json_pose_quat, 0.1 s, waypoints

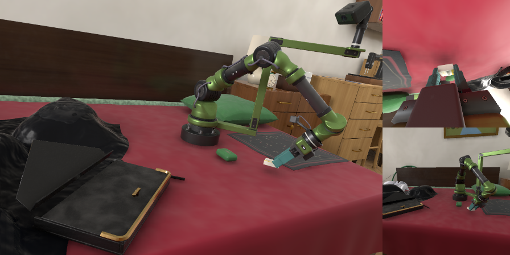R 165 325 45, -9 -61 -79, 98 -19 4, 35. Camera 1112 214 382, -93 -22 -28, -27 95 15
{"arm": {"position": [0.165, 0.325, 0.045], "rotation": [0.222, 0.733, 0.596, -0.239], "gripper": 0.035}}

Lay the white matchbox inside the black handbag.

{"arm": {"position": [0.208, 0.212, 0.075], "rotation": [0.129, 0.930, 0.323, -0.121], "gripper": 0.033}}
